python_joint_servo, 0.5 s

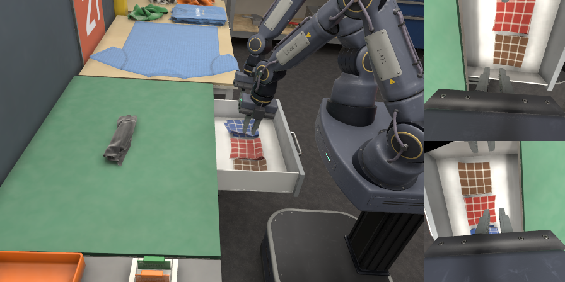R joints -11 33 -24 119 26 24 -124, 415 -192 815, 13 28 -95, 99 0 13, 18. L joints -49 54 -16 103 -10 29 -43, 405 -64 814, 13 -6 -99, -99 0 -13, 18. Torso joints 475. Base. Camera 565 820 1443, -4 -79 -61, -100 -1 7
right.servo_j([-0.195, 0.575, -0.417, 2.084, 0.449, 0.420, -2.163])
right.gripper.move(0.018)
left.servo_j([-0.863, 0.937, -0.279, 1.806, -0.172, 0.505, -0.755])
left.gripper.move(0.018)
torso.move(0.475)
base.move(0.000, 0.000, 0.000)

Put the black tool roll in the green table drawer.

right.servo_j([-0.272, 0.654, -0.567, 1.820, 0.318, 0.632, -2.027])
left.servo_j([-0.765, 1.001, -0.242, 1.520, -0.171, 0.734, -0.837])
